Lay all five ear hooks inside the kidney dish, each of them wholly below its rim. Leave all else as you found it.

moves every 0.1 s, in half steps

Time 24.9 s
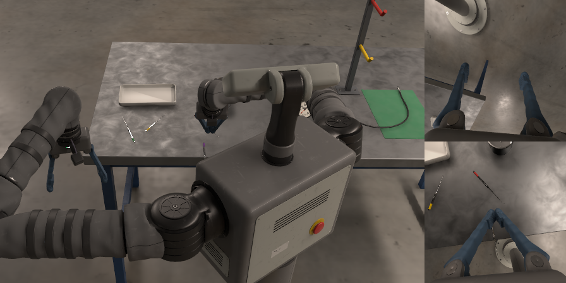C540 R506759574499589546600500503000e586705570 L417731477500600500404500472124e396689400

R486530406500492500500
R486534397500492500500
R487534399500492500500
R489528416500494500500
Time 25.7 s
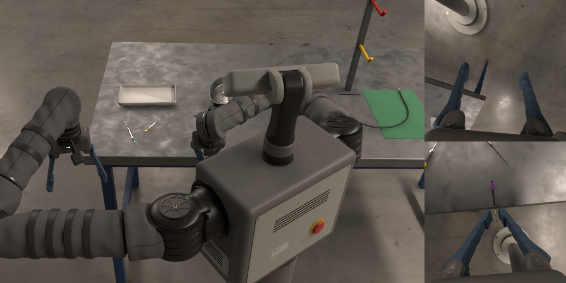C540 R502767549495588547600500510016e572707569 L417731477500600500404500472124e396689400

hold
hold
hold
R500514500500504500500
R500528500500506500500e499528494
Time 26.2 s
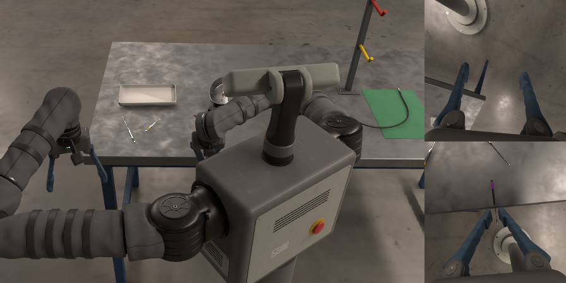C540 R502768549496588547600500509016e572707569 L417731477500600500404500472124e396689400

R500536500e501534493
R500530500
R501518502
R500508500
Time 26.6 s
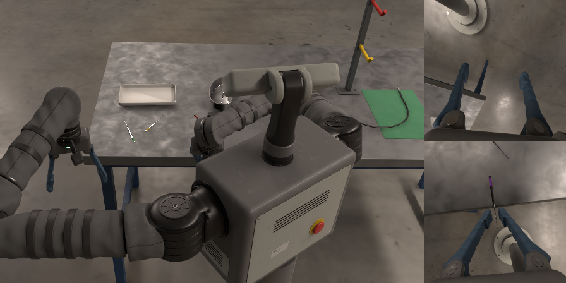C540 R502774549497588547600500507016e572712568 L417731477500600500404500472124e396689400

hold
R500500500500500500484
hold
hold
hold
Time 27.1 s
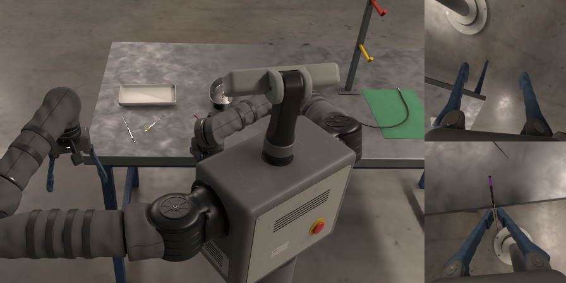C540 R502774549497588547600500507001e572712568 L417731477500600500404500472124e396689400

hold
hold
R500496500
R500478500
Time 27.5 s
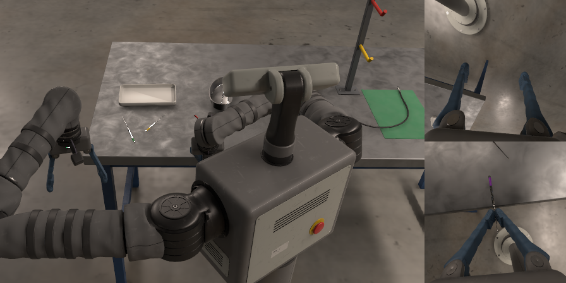C540 R502773549497588547600500507001e572712568 L417731477500600500404500472124e396689400

R501456506
R504442534500504500500
R508440565500506500500
R515452596500508500500
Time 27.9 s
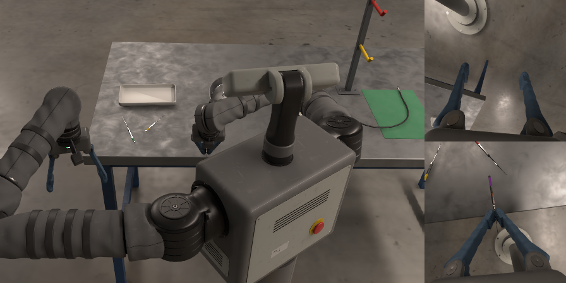C540 R503763557498588547600500505001e575705570 L417731477500600500404500472124e396689400

R516462611500508500500e565498505
R517470619500510500500
R518470621503510501500
R519470622503508501500
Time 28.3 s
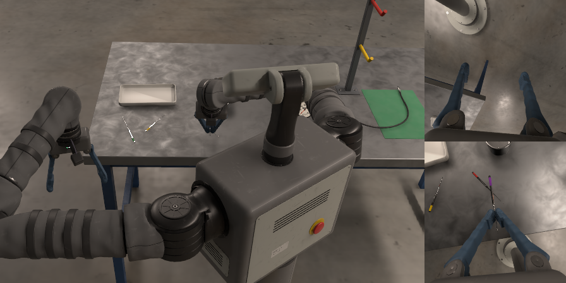C540 R506758578501589546600500499001e585705570 L417731477500600500404500472124e396689400

R518470621503508501500
R517474623500508500500
R516478622503508501500
R517484623503508501500
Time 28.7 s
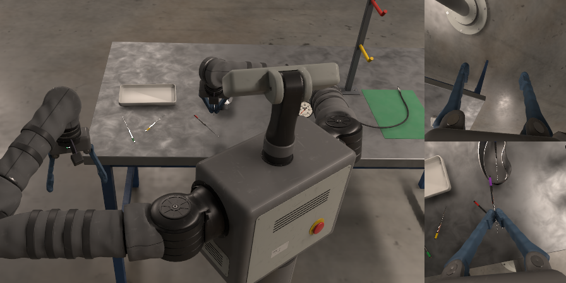C540 R510753600503589546600500494001e590704570 L417731477500600500404500472124e396689400

R517490623503508501500
R517492623503508501500
R517494623503508501500
R516494622503508501500
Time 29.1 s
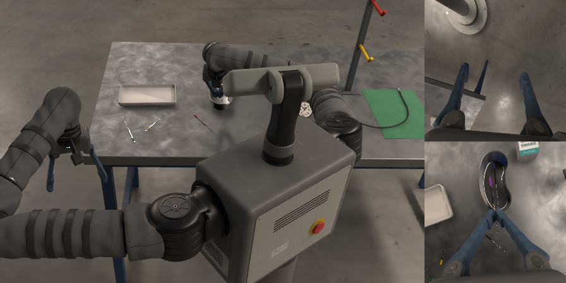C540 R513752622506589546599499489001e590705570 L417731477500600500404500472124e396689400

R516494615503508501500
R513494597503506501500
R508494574503504501500
R505496545
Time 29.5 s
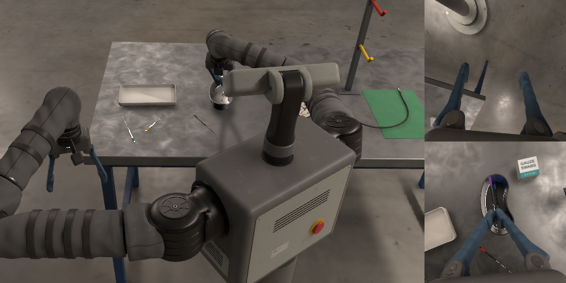C540 R516751639507589545599500485001e585704570 L417731477500600500404500472124e396689400

R499498521
hold
hold
hold
hold
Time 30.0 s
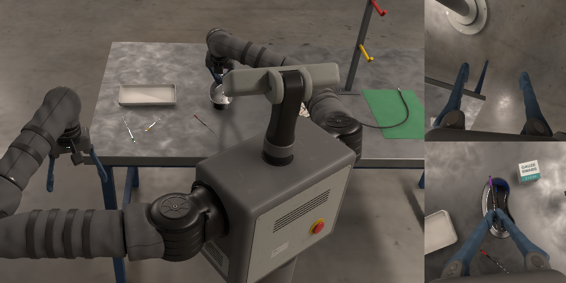C540 R515751640507588546599500485001e584704570 L417731477500600500404500472124e396689400

R503524496496500500500
R504550494489498501500
R504576494486498503500
R503584492484498504500
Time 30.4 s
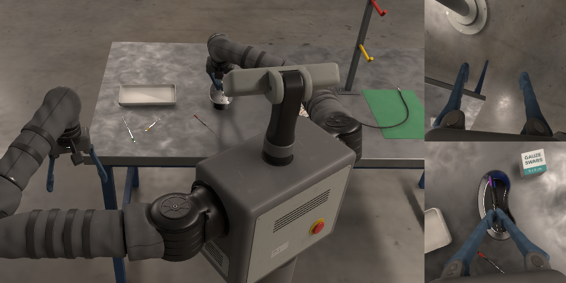C540 R516758640506591542599500486001e583707570 L417731477500600500404500472124e396689400

R502576495484500504500
R500556496487500502510
R499532498494500501507
hold
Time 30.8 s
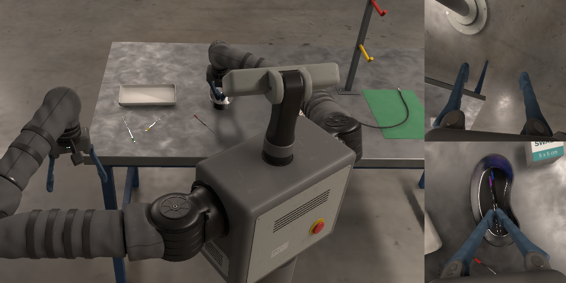C540 R516769639505594534599500486001e581711569 L417731477500600500404500472124e396689400

hold
hold
hold
hold
hold
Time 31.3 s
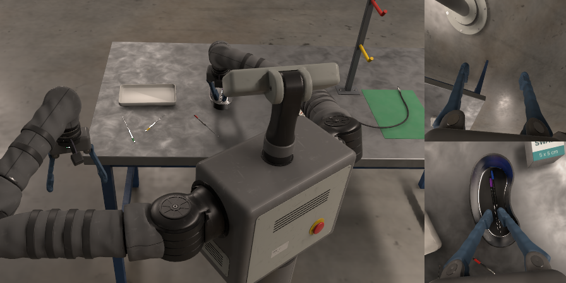C540 R516770639505594534599500486013e582711569 L417731477500600500404500472124e396689400

R500474500
R497448495497496499507
R485432470488478495500
R469440439477458489500
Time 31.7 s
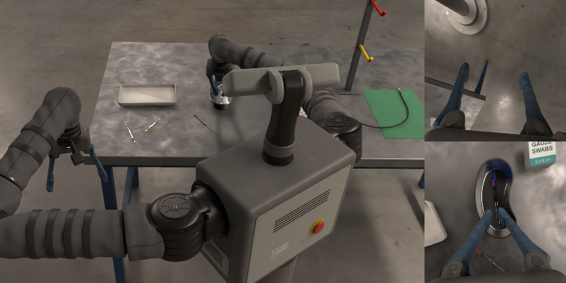C540 R516762637505594533599499490013e582708570 L417731477500600500404500472124e396689400

R451470406467440488500
R440502385463430489500
R437524375464428491500
R439528379466432495500
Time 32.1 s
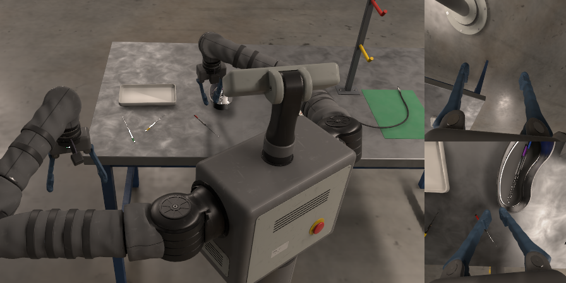C540 R505761616501599512594494535020e578707570 L417731477500600500404500472124e396689400

R450524400472446498500
R462518425478460500500
R478512457487476500500
R489506479
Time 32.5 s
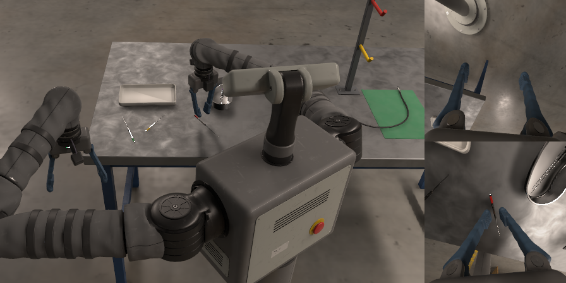C540 R499764604500600501583499555020e574710569 L417731477500600500404500472124e396689400

hold
R499502498498498501500
hold
hold
hold
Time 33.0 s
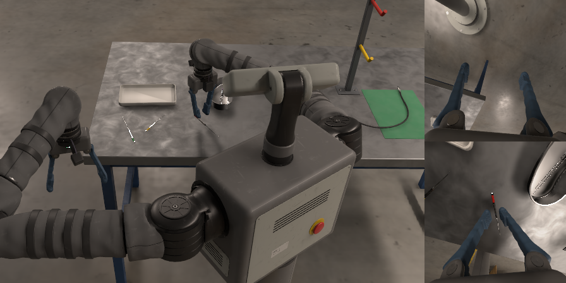C540 R498764604500600500582500557020e573710569 L417731477500600500404500472124e396689400

R501516497
R500532496500498500488
R500542496
R499538498
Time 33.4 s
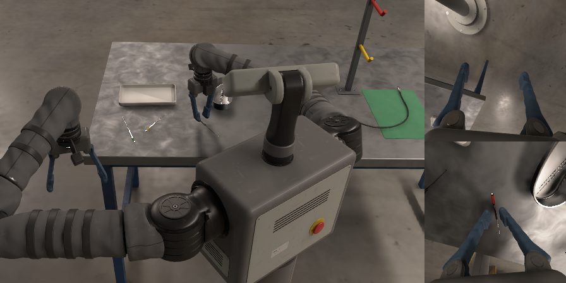C540 R498767603500600500582500558020e573712568 L417731477500600500404500472124e396689400

R500530500
R497520499500498500500
R490510494500490500500
R483504484500478500500
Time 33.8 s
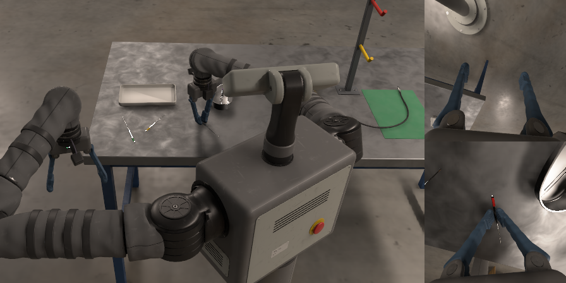C540 R498772603500600500580500559005e573715567 L417731477500600500404500472124e396689400

R469504471500462500500
R456504453500452500500
R441504431500462500500
R430504414
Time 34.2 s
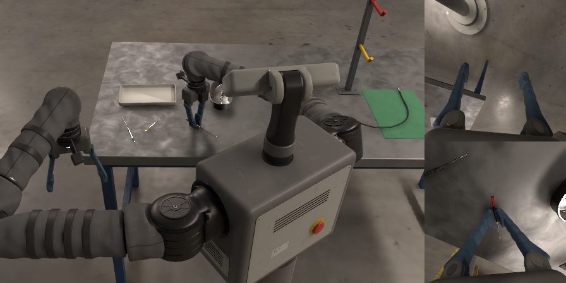C540 R491772596500600501564499577005e569716566 L417731477500600500404500472124e396689400

R421504401
R419504397
R421504396
R422504398500504500500
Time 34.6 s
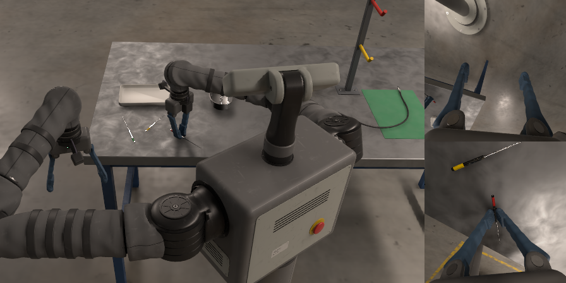C540 R479772581500600501562499578004e559716564 L417731477500600500404500472124e396689400

R422504403498526501500
R426504414500552500500
R429506430500568500500
R435506450500570500500
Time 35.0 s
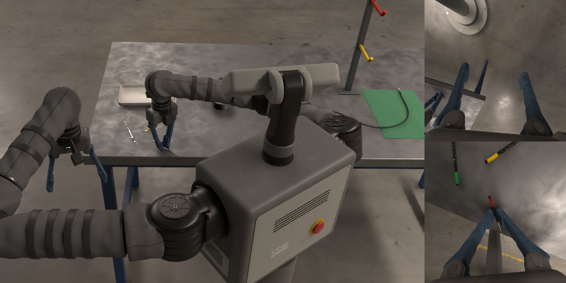C540 R464772564500600500580500561005e547715560 L417731477500600500404500472124e396689400

R446504469500558500500
R457502477500544500513
R475488486505524502500
R490474489511508508500
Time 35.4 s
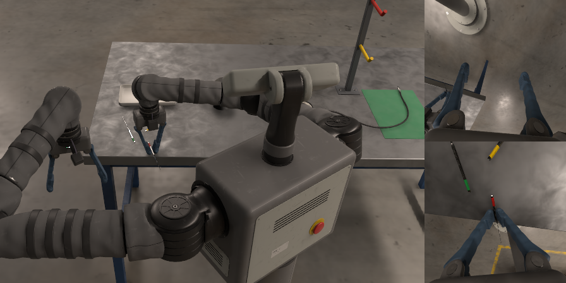C540 R457772559501600500593499536005e539712557 L417731477500600500404500472124e396689400

R508470480527498513500
R520478465540492518500
R527490451548490520500
R527494451548490520500
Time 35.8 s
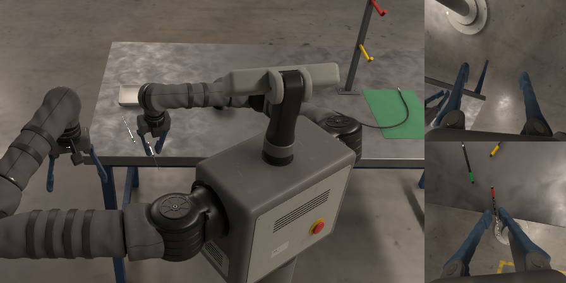C540 R458768553490597522593501538016e546711560 L417731477500600500404500472124e396689400

R523498457542492517500
R515498468530494512500
R509498482519498506500
hold
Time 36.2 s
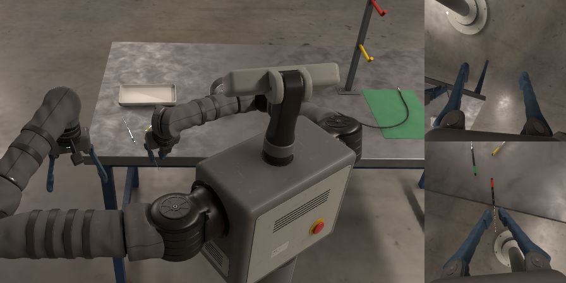C540 R462767547480589542591501541016e547712561 L417731477500600500404500472124e396689400

R501500497
hold
hold
hold
R496512502500508500500
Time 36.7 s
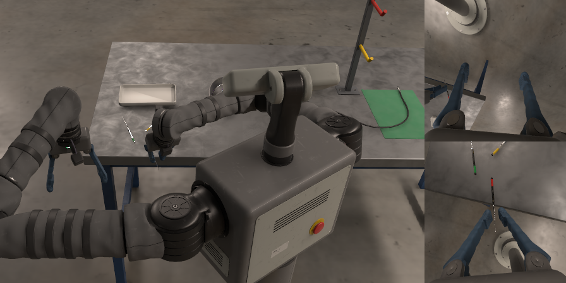C540 R462767546481588543591500541016e547712561 L417731477500600500404500472124e396689400

R492522502500514500500
R492532502500514500500
R496532500
R500524500
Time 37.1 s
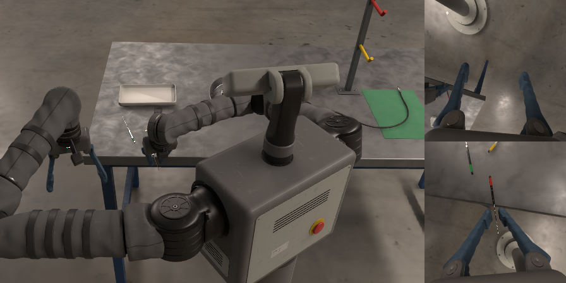C540 R461772547484588544594500534016e544714559 L417731477500600500404500472124e396689400

hold
hold
R500500500500500500484
hold
hold
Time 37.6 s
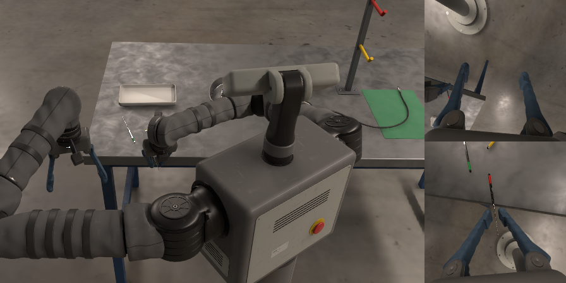C540 R461774547484588544594500534016e545715559 L417731477500600500404500472124e396689400

hold
hold
hold
R500496500
R501476502
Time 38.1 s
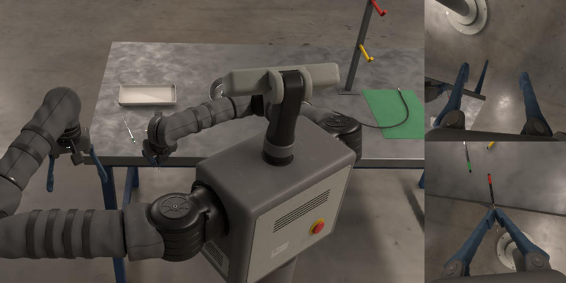C540 R461773547484588544594500534000e544714559 L417731477500600500404500472124e396689400

R504454507500502500500
R519442533500508500500
R536446563499512498500e538466526
R550464591499516498500
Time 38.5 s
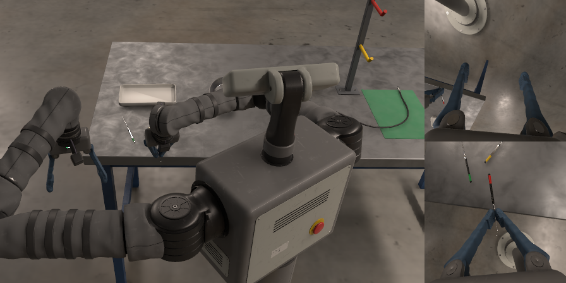C540 R464765552485588545595500531000e547708562 L417731477500600500404500472124e396689400

R559480604500516500500
R563490612500516500500
R566488612502516499500
R566484612502518499500
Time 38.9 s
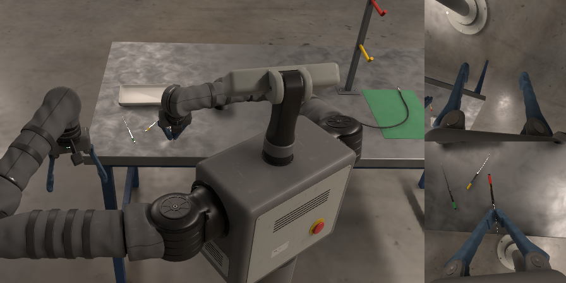C540 R475762571490589545598500521000e561707567 L417731477500600500404500472124e396689400

R563478612502518499500
R563474612500516500500
R563472612500516500500
R564470609501516502500
